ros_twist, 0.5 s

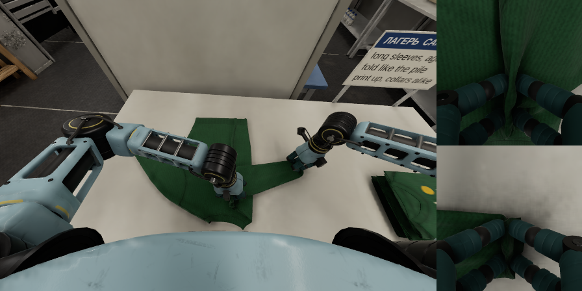R 362 -307 13, 0 0 -100, 23 -97 0, 0, tips 19 -10 128, 19 7 127, -19 8 127, -19 -9 127. L 255 -49 26, -2 -20 -98, -8 -98 21, 0, tips 18 10 129, 19 -6 127, -19 -8 129, -19 9 129. Base. Head 0 57. Camera 122 -2 528, 54 0 -84, 0 -100 0

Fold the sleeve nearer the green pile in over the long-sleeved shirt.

right_twist: {linear: {x: -0.004, y: 0.009, z: 0.001}, angular: {x: 0.00, y: 0.00, z: 0.00}}
right_gripper: {position: 0.000}
right_thumb: {thumb_x: 0.000, thumb_y: 0.005, thumb_z: -0.002}
right_index: {index_x: 0.000, index_y: -0.005, index_z: -0.002}
right_middle: {middle_x: 0.000, middle_y: -0.004, middle_z: -0.003}
right_ring: {ring_x: 0.000, ring_y: 0.005, ring_z: -0.003}
left_twist: {linear: {x: 0.000, y: 0.000, z: 0.000}, angular: {x: 0.00, y: 0.00, z: 0.00}}
left_gripper: {position: 0.000}
left_thumb: {thumb_x: 0.000, thumb_y: 0.000, thumb_z: 0.000}
left_index: {index_x: 0.000, index_y: 0.000, index_z: 0.000}
left_middle: {middle_x: 0.000, middle_y: 0.000, middle_z: 0.000}
left_ring: {ring_x: 0.000, ring_y: 0.000, ring_z: 0.000}
cmd_vel: {linear: {x: 0.000, y: 0.000}, angular: {z: 0.000}}
head: {pan: 0.00, tilt: 0.00}
